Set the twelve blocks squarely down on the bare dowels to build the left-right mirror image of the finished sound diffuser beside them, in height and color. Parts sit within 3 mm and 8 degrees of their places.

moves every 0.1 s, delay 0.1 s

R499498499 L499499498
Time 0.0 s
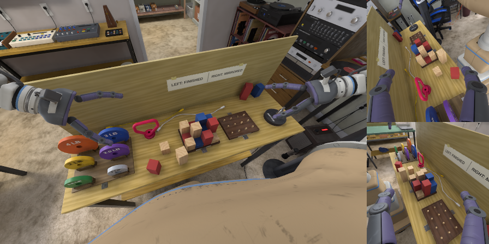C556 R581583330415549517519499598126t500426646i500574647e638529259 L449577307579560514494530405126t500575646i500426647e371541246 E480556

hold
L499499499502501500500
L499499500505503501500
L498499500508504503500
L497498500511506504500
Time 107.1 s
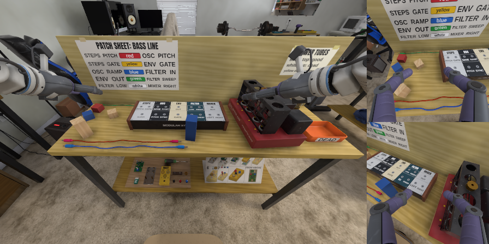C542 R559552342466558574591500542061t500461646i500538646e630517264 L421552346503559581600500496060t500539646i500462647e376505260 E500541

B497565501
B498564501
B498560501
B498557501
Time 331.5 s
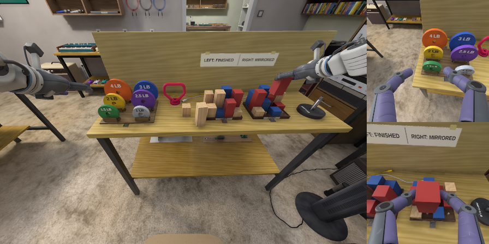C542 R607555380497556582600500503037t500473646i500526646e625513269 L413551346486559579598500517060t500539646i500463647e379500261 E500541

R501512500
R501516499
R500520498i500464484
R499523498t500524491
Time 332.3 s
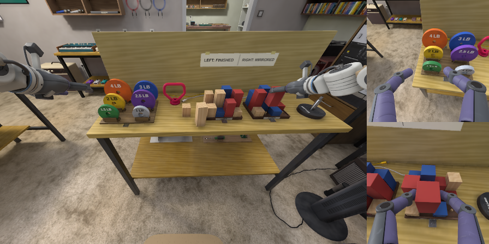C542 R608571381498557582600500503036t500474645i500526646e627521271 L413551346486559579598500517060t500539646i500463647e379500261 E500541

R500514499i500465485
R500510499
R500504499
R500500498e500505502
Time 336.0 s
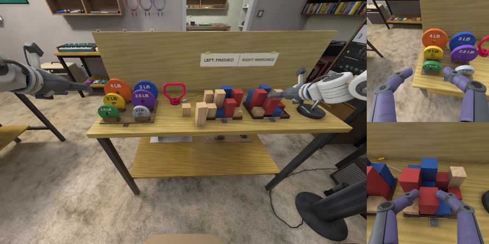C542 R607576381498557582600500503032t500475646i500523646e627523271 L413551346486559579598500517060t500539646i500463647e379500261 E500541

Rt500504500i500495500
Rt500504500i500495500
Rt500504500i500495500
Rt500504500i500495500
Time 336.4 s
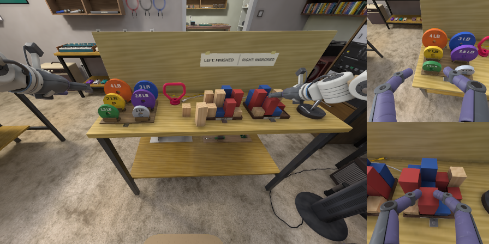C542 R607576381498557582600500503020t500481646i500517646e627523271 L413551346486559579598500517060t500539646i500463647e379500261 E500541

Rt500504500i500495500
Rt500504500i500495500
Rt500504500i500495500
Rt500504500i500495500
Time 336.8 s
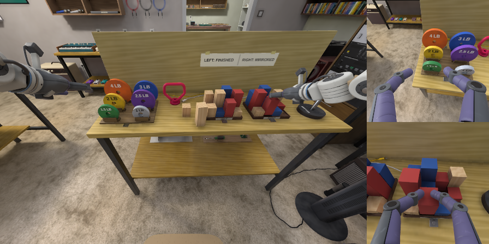C542 R607576381498557582600500503010t500486646i500512647e627523271 L413551346486559579598500517060t500539646i500463647e379500261 E500541

Rt500504500i500495500
Rt500504500i500495500
R500499499t500504500
R500503499t500504500
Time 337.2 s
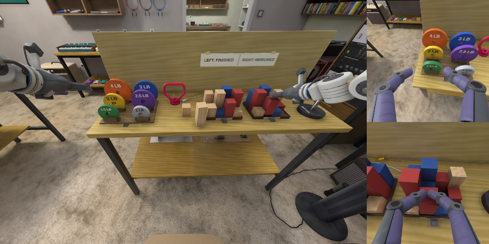C542 R607576381498557582600500503000t500490646i500506647e627523271 L413551346486559579598500517060t500539646i500463647e379500261 E500541

R501507498501500501500t500501500i500497499
R502510497t500508496i500486493
R503515497t500517491i500473484
R503520497t500526484i500463473
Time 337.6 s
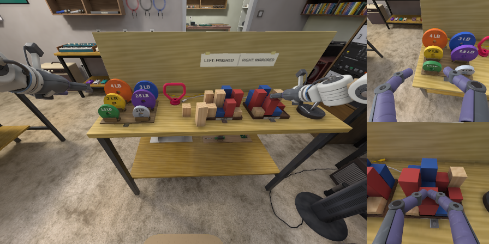C541 R608577381497555583600501503000t500492646i500505647e628524271 L413551346486559579598500517060t500539646i500463647e380501262 E500541

R503523496t500525485
R504526496i500465475
R504526497
R504524496
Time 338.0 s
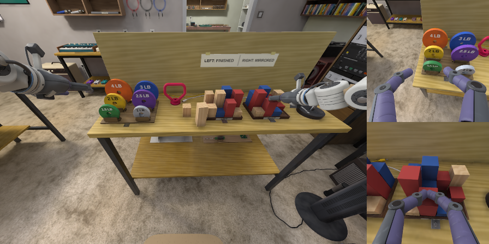C541 R608579382497554584600501503000t500493645i500503645e629526272 L413551346486559579598500517060t500539646i500463647e380501263 E500541

hold
hold
hold
R505522497
R506521497
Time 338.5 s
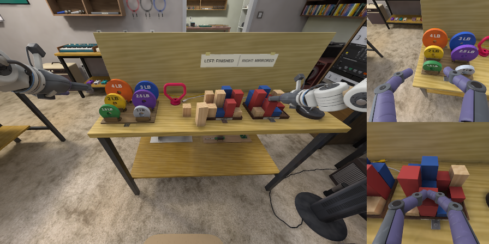C541 R608579382497553585600502503000t500493645i500503645e629527272 L413551347486559579598500518060t500539646i500463647e381501264 E500541

R506521497
hold
hold
R503513497t500519489i500470480
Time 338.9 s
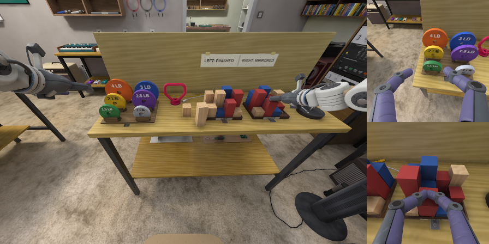C541 R608579382496553585600502503000t500494645i500503645e629527272 L413551347486559579598500517060t500539646i500463647e381501263 E500541

R502505498t500500497i500494494
R501501499t500478501i500524501
R500498499t500471502i500531502
R498495498t500469503i500534503
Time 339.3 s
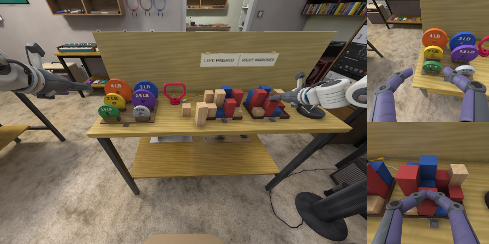C542 R608579381497556583600501503000t500490643i500505644e628526271 L413551346486559579598500517060t500539646i500463647e380500262 E500541

R497494498t500477501i500528501
R491490497t500492500i500514500
R483488496t500500499i500503500
R469489494499499500500t500503500i500498500
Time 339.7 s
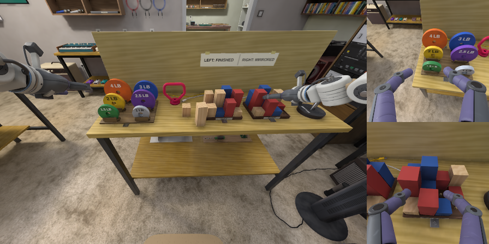C542 R606577381497557582600501503066t500458646i500541647e627524271 L413551346486559579598500517060t500539646i500463647e379500261 E500541

R457491492e485486512
R450493490500498500500
R448494490500498499500t500501500
R447496490499498500500i500499500
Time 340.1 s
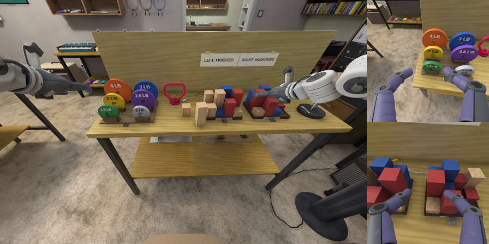C542 R590573378496557582600501505062t500461646i500539647e623519275 L413551346486559579598500518060t500539646i500463647e379500261 E500541

R446496490499498500500
R446496490
R448495490499499500500e464486519
R446495490499498500500
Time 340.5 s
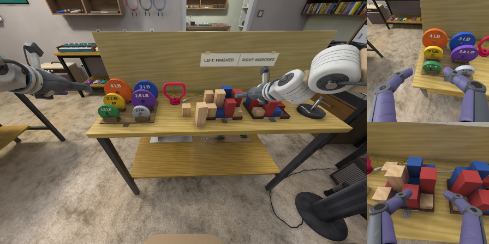C542 R569572374494558581600500507061t500461646i500538647e611514283 L413551346486559579598500518060t500539646i500463647e380500261 E500541

R446495490500498500500
R446496490500498500500
R448497490499498500500
R453498491499498500500
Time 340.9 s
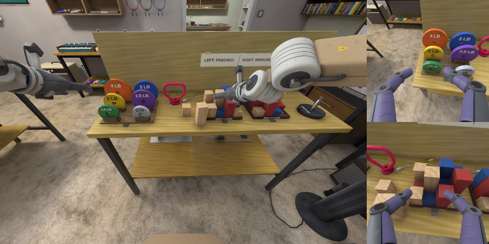C542 R543571370492558581599500510061t500461646i500538647e594509290 L413551346486559579598500518060t500539646i500463647e380500261 E500541

R457500491
R467503493500499500500
R480505495
R492503497
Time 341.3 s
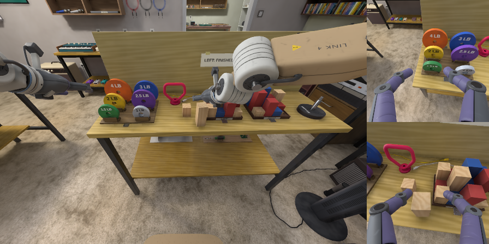C542 R524571367490559580599500512061t500461646i500538647e578509294 L413551346486559579598500518060t500539646i500463647e380500261 E500541

hold
hold
hold
hold
hold
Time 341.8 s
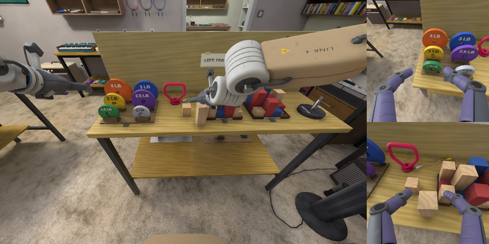C542 R521572367490559580599500512061t500461646i500538647e576509294 L413551346486559579598500517060t500539646i500463647e380500261 E500541

R502499499
R503499499
R503499499
hold
hold
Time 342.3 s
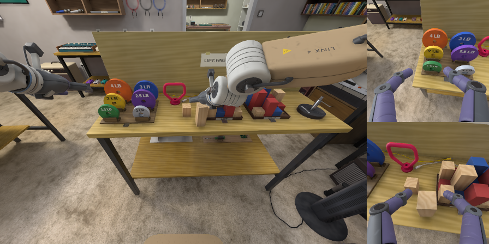C542 R522572367490559580599500512061t500461646i500538647e576509294 L413551346486559579598500517060t500539646i500463647e380500261 E500541

hold
R500508497500499500500
R499517495
R500519496e497509504
R500517497
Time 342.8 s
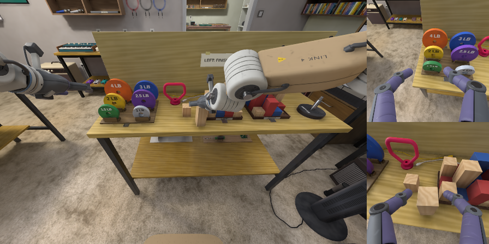C542 R522578366490559580599500513061t500461646i500538647e576511295 L413551346486559579598500517060t500539646i500463647e380500261 E500541

R501509498
R501502499
hold
hold
Rt500506500i500494500
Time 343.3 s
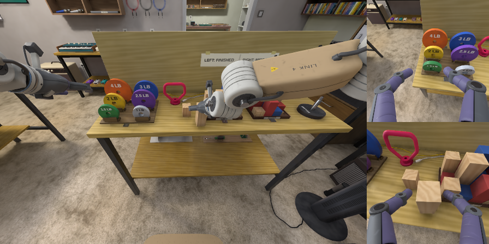C542 R522581366489559580599500513061t500461646i500538647e575513296 L413551346486559579598500517060t500539646i500463647e380500261 E500541

Rt500512500i500488500
Rt500512500i500488500
Rt500501500i500497500
Rt500505499i500492498
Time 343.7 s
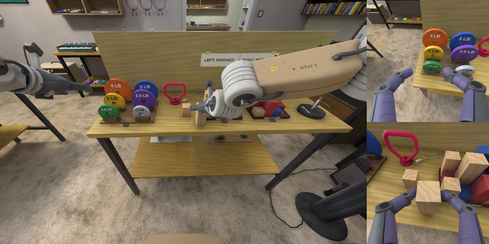C542 R522581366489559580599500513040t500472646i500529647e575513296 L413551346486559579598500517060t500539646i500463647e380500261 E500541

Rt500508498i500488497
Rt500510498i500486496
Rt500509498i500486497
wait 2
R501490499
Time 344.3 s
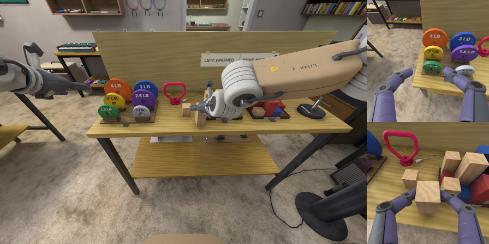C542 R522581366489559580599500513037t500473646i500527647e575513296 L413551346486559579598500517060t500539646i500463647e380500261 E500541

R501480499
R501467498
R502457498
R504451499
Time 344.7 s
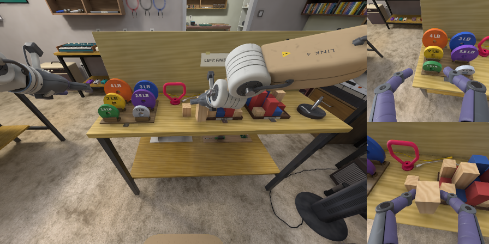C542 R522571365489559580599500513037t500473646i500527647e576509294 L413551346486559579598500517060t500539646i500463647e380500261 E500541

R509450501
R520454504
R530462507500501501500
R540474510
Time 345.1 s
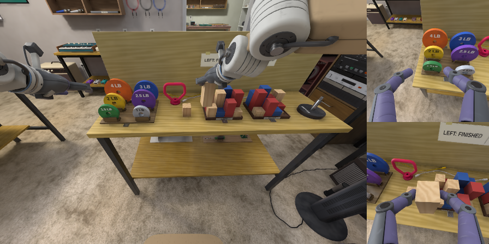C542 R526554367489559580599500513037t500473646i500527647e581500288 L413551346486559579598500517060t500539646i500463647e380500261 E500541

R546485511500501500500
R550492512500502500500
R549497512500502500500e529506492
R549499512501502500500
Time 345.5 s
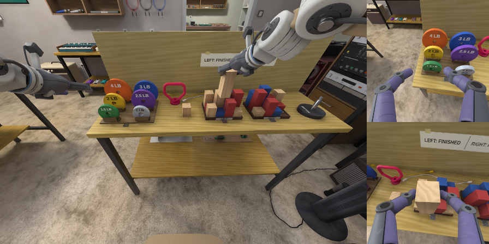C542 R548546373491560580599501511037t500473646i500527647e595500284 L413551346486559579598500517060t500539646i500463647e380500261 E500541

R549498512501502500500
R550498512
R551498512500502500500
R550498512
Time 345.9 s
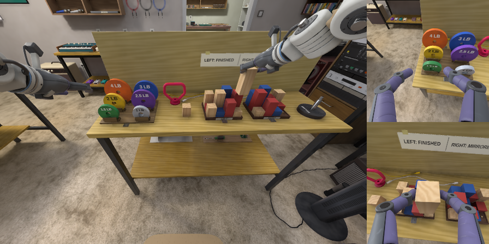C542 R569546378493559580600501509037t500473646i500527647e607504280 L413551346486559579598500517060t500539646i500463647e379500261 E500541

R548498512500502500500
R548498512
R549498512501502500500
R548498511
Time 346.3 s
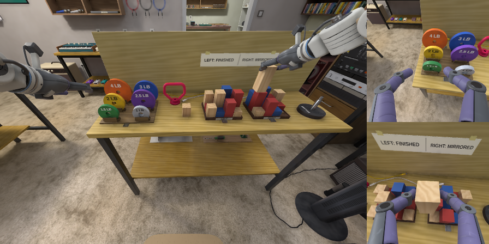C542 R591546384495559580600501506037t500473646i500527647e614508277 L413551346486559579598500517060t500539646i500463647e379500261 E500541

R548498511500502499500
R543499511500502499500
R538501509501502500500
R528504506
